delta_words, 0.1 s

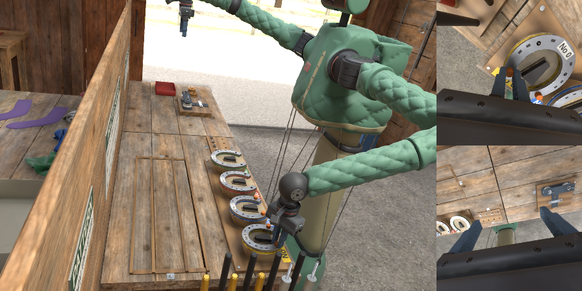R -134 294 1807, 0 100 0, -20 0 98, 110. L 300 728 845, 0 100 0, -65 0 76, 13. Base. Camera 1664, 7 44 89, 99 -15 0

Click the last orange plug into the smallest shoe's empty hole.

R right 0 tipaway 0 L down 4 tipaway 0 open 13 B500500500
